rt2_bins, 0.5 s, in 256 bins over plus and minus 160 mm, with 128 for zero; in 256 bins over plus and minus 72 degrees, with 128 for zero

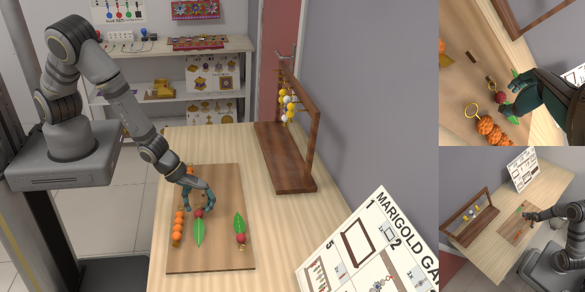R 431 -188 47, -1 -24 -97, 100 -3 0, 38, tips 12 14 104, 18 65 105, 3 65 105. Base. Camera 449 -884 703, 6 84 -55, 100 -8 -2

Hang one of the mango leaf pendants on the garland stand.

0 128 128 115 128 128 128 126 128 128 128 128 128 128 128 128 128 128 128 128
